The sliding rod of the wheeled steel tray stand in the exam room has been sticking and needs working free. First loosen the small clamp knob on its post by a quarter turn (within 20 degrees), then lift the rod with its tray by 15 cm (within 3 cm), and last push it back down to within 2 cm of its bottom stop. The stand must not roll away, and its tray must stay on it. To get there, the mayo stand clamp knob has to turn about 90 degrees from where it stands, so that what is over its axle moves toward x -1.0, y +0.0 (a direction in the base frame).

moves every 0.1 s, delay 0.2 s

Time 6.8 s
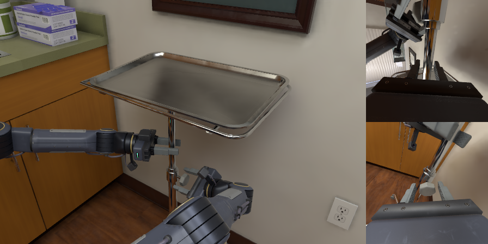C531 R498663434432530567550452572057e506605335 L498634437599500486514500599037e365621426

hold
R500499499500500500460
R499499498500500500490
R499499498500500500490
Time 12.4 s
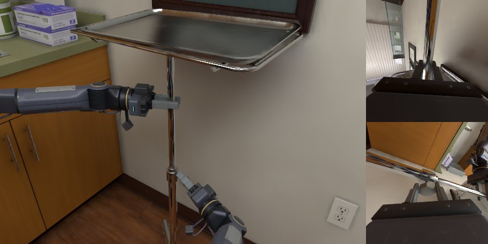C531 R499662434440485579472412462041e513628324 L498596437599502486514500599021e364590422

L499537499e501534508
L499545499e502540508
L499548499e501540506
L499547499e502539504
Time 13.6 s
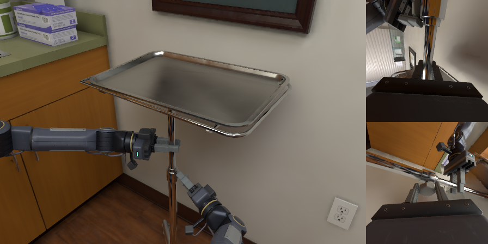C531 R499662434440485579472412462041e512628325 L498634437599500486514500599021e365620426

R500496499501499501516 L499501499500500500517
hold
hold
hold
hold
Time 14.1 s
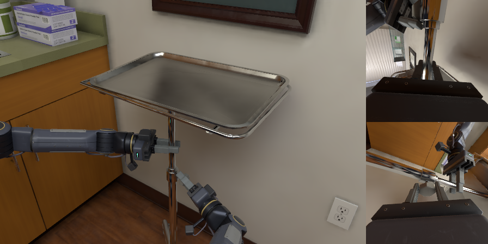C531 R499662434440485579472412462041e512628325 L498634437599499486514500599021e365620426

L500501500
R502501495500500500509 L494500500500500500512
R508502488 L484499501
R515503479500500500505 L472499504500500500511
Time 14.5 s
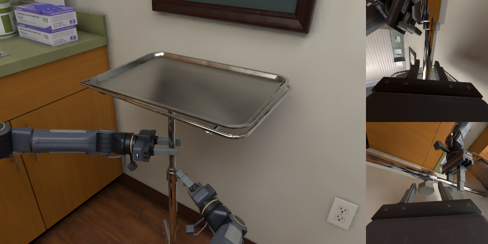C531 R499661434440484578473412461057e512628325 L498635437599500486514500599038e365621426

R520504472 L463499505
R523505468 L458499505
R523505467 L458499505
R520503472 L465499504
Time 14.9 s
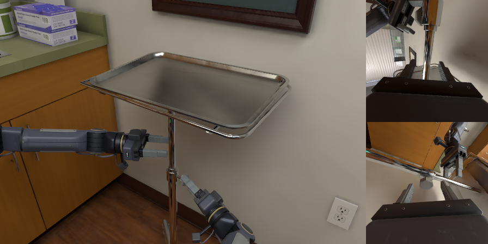C531 R504662427440484578473412461071e515628320 L488635438599500486514500599061e355620426

R514502480 L475499503
R508501489 L486499501
L494499500
hold
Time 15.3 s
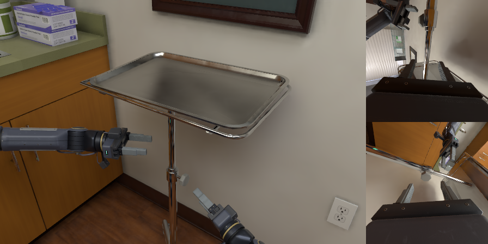C531 R513664415440484578473412461071e518628313 L473635440599500486514500599061e342619425

hold
hold
hold
hold
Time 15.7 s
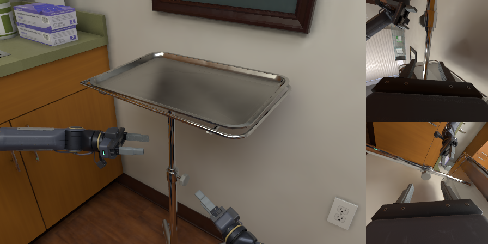C531 R514665414440484578473412461071e518628312 L472635440599500486514500599061e341618425

hold
hold
hold
hold
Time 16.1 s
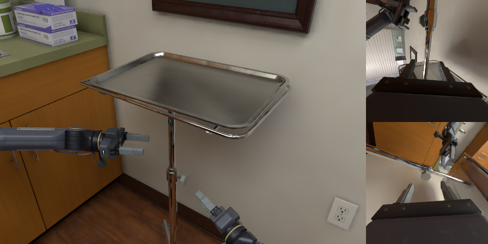C531 R514665414440484578473412461071e518628312 L472635440599500486514500599061e341618425

hold
hold
hold
hold
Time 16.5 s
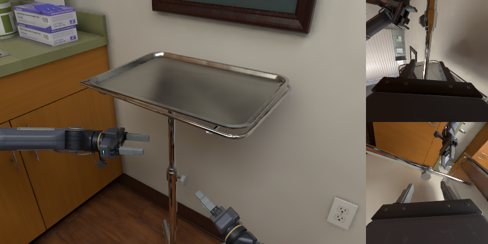C531 R514665414440484578473412461071e518628312 L472635440599500486514500599061e341618425

done
